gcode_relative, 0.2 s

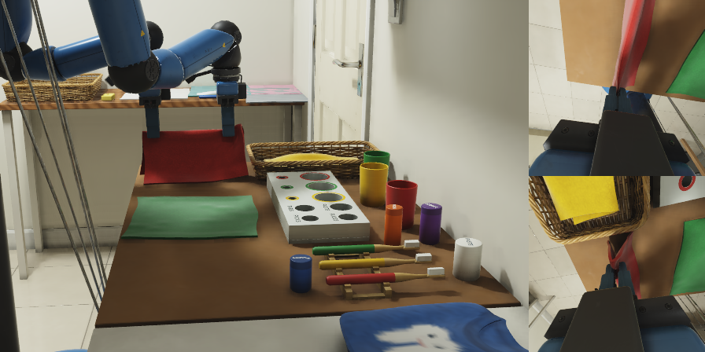R 468 -51 117, 2 -1 -100, -50 -87 -1, 10. L 312 38 116, 2 -1 -100, -50 -86 0, 5. Base. Camera -379 -1379 447, 56 78 -27, 81 -58 0

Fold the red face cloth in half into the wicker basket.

T1 G91 G1 X1.7 Y-1.3 Z21.5 A-0.9 B-3.2 C-0.5 S5.3
T2 G91 G1 X3.1 Y0.3 Z21.7 A-1.1 B-2.0 C0.0 S4.0
